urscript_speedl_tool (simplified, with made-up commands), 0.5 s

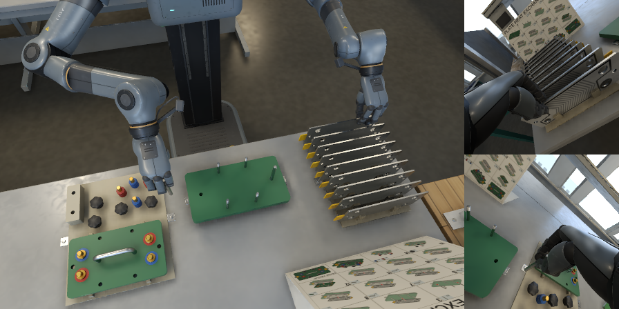R -153 657 315, 2 100 -9, 24 -9 -97, 0, tips 17 39 123, 24 51 124, 6 56 125, -13 48 121. L 418 714 568, 3 99 -10, -24 11 96, 1, tips 16 -38 124, 24 -55 126, 6 -56 125, -13 -40 67. Base. Camera 803, 1 86 52, 100 -2 0

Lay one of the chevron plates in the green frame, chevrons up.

right: speedl(in_tool([0.119, -0.002, 0.052, 0.00, 0.00, 0.00]), a=5)
right: rq_move(255)
right: set_thumb([0.000, 0.000, 0.000])
right: set_index([0.000, 0.000, 0.000])
right: set_middle([0.000, 0.000, 0.000])
right: set_ring([0.000, 0.000, 0.000])
left: speedl(in_tool([0.000, 0.000, 0.000, 0.00, 0.00, 0.00]), a=5)
left: rq_move(255)
left: set_thumb([0.009, -0.054, -0.028])
left: set_index([-0.001, 0.030, -0.014])
left: set_middle([0.000, 0.024, -0.015])
left: set_ring([0.000, 0.000, -0.009])
set_base([0.000, 0.000, 0.000])
